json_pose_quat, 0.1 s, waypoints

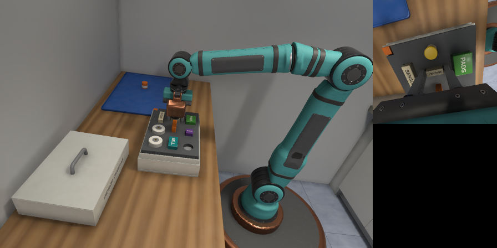R 522 60 926, 0 0 -100, -97 -23 0, 45. Base. Camera 322 850 1442, 16 -82 -55, -96 -26 12
{"arm": {"position": [0.522, 0.060, 0.926], "rotation": [0.001, 0.784, -0.620, -0.002], "gripper": 0.045}, "base": [0.000, 0.000, 0.000]}

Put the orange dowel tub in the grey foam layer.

{"arm": {"position": [0.523, 0.060, 0.937], "rotation": [0.000, 0.785, -0.619, -0.001]}}
